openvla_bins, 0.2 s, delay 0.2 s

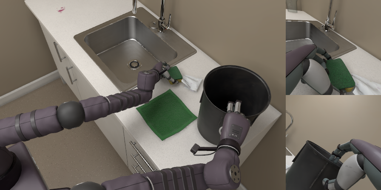R 293 78 877, 28 -13 95, 27 -94 -21, 49, tips 15 10 140, 24 74 141, 6 74 140, -8 32 70, -22 32 62. L 154 -101 1302, 71 25 66, 26 77 -58, 51, tips 15 4 140, 15 -89 141, 7 -35 79, -9 -32 69, -22 -32 62. Camera 1000, 0 -60 -80

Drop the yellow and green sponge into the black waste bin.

128 128 128 128 128 128 111 128 128 128 128 128 128 128 128 128 128 128 128 128 128 128 129 123 121 128 128 128 63 128 126 128 127 130 127 128 128 125 128 127 126 128 127 126
